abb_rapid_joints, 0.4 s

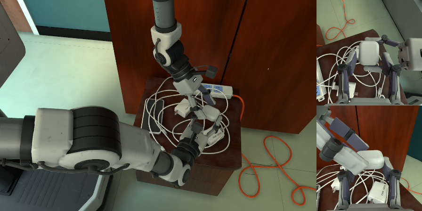R joints 74 -19 49 128 -69 18, 647 147 558, 41 91 0, 91 -41 -1, 53. L joints 111 -6 104 155 -37 7, 633 155 585, 61 -28 -74, -42 -91 0, 54. Torso joints 440. Camera 549 -304 1176, -9 60 -79, 99 15 0
T_ROB_R: MoveAbsJ [74.4,-18.9,48.7,128.2,-68.8,17.6], vmax, fine, tool0;
T_ROB_R: g_MoveTo 52.8;
T_ROB_L: MoveAbsJ [110.8,-5.7,104.1,155.4,-36.8,6.6], vmax, fine, tool0;
T_ROB_L: g_MoveTo 53.6;
Set_torso [440.4];

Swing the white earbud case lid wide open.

T_ROB_R: g_MoveTo 43.5;
T_ROB_L: MoveAbsJ [110.8,-5.7,104.1,155.3,-36.8,6.7], vmax, fine, tool0;
T_ROB_L: g_MoveTo 41.7;
